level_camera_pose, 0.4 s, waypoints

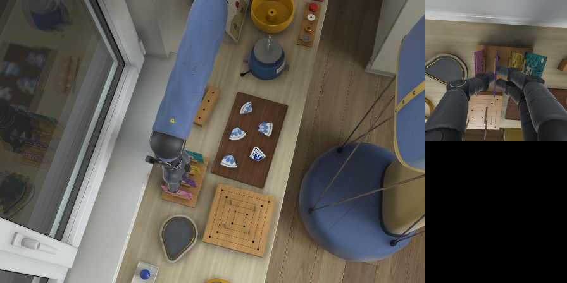R -174 1510 408, 0 100 1, 27 -1 96, 1, tips 0 -13 177, 15 11 178, -15 10 179. Camera 1625, -4 94 33, 100 5 0
R456877352500600501527499596001t500500500i500500500m500500500

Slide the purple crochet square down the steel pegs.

R456875352501600500527500596000t500510495i500493497m500492496
